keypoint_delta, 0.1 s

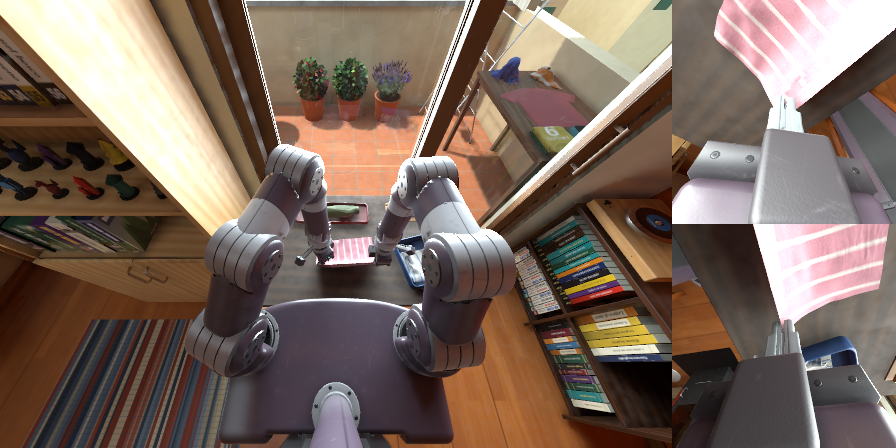R 158 797 336, 0 100 -1, 0 1 100, 3. L -52 786 342, 0 100 1, 57 1 -82, 2. Base. Head 0 57. Camera 898, 0 84 54, 100 0 0

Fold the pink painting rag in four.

R500506487501499495501500504 L500505488501499496496499504 B500500500 E499500
